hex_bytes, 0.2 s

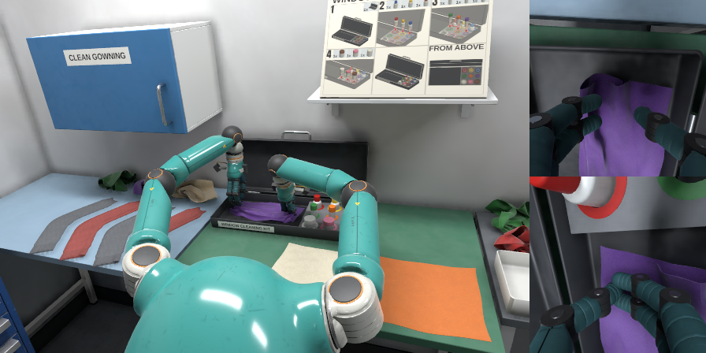R 41 676 1200, 15 88 44, -30 47 -83, 0, tips 0 -4 144, 12 3 146, -12 2 146. L -145 640 1227, -1 100 -3, 33 3 94, 32, tips 0 25 146, 12 -24 147, -12 -24 147. Base. Camera 698, -3 42 91, 100 8 0

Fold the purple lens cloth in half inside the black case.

800800800800800800FFF80080080080080080080080080081B80984C83D7EE800BE38008008008007F0801800800800800800800
